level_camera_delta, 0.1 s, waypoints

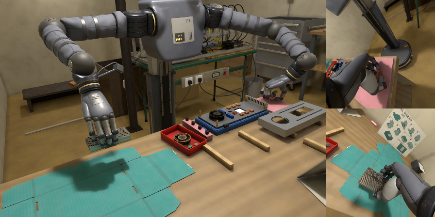R -176 361 590, 1 100 0, 50 0 -87, 52, tips 16 12 125, 21 79 125, 5 79 125, -12 79 122, -28 75 109. L 486 460 1016, 0 100 -1, 92 0 -38, 9, tips 18 -30 106, 17 -65 107, 6 -43 74, -10 -40 66, -22 -39 59. Base. Camera 468, -2 43 90, 100 4 0

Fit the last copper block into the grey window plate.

R500500500500499501486t502539490i500478495m501487497r500494499l500500500 L500499500501499500493t500495500i501505500m500499500r500500499l501500499
